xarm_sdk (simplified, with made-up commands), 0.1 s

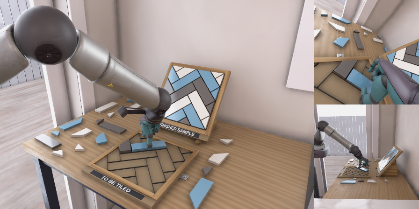R 553 -287 31, -1 2 -100, 79 61 0, 30, tips 16 16 107, 16 78 108, 6 43 74, -10 40 66, -22 39 60. Base. Camera -106 -632 501, 84 38 -40, 41 -91 0
arm.set_servo_cartesian([552.7, -287.2, 31.5, 179.9, -1.0, 127.4])
arm.set_gripper_position(264)
arm.move_thumb(15.9, 15.8, 107.1)
arm.move_index(15.9, 77.9, 107.6)
arm.move_middle(6.3, 43.5, 73.8)
arm.move_ring(-9.9, 40.1, 65.8)
arm.move_little(-21.5, 38.8, 59.6)
base.move(0.0, 0.0, 0.0)

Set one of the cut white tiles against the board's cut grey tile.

arm.set_servo_cartesian([550.1, -228.3, 46.6, 179.9, -1.1, 135.4])
arm.set_gripper_position(267)
arm.move_thumb(16.0, 15.8, 107.1)
arm.move_index(15.8, 78.0, 107.6)
arm.move_middle(6.3, 43.5, 73.9)
arm.move_ring(-10.0, 40.0, 65.1)
arm.move_little(-21.3, 38.7, 59.7)
